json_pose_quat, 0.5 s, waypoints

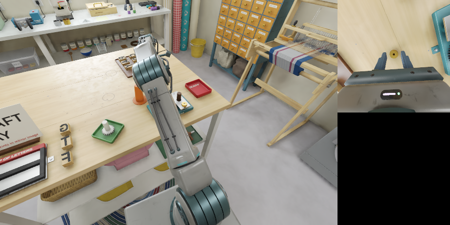R 704 -121 37, -5 -22 -97, -97 24 0, 40. Base. Head -23 47. Camera -18 119 568, 63 -26 -73, -38 -92 0
{"arm": {"position": [0.704, -0.121, 0.037], "rotation": [0.089, 0.614, -0.781, 0.069], "gripper": 0.040}, "base": [0.000, 0.000, 0.000], "head": [-0.394, 0.826]}

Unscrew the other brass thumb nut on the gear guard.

{"arm": {"position": [0.704, -0.122, 0.039], "rotation": [0.002, 0.618, -0.786, 0.001]}, "head": [-0.393, 0.824]}
